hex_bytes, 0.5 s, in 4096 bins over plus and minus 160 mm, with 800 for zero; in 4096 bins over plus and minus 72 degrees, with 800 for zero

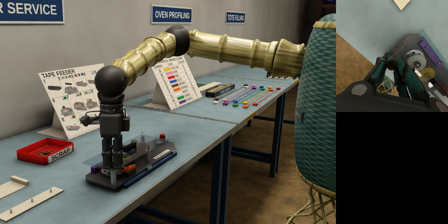R -151 395 941, 0 100 0, 0 0 100, 22. Base. Camera 488, 0 25 97, 100 -2 0

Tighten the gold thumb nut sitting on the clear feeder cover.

7FB7FA8038047FCE32D84800800800
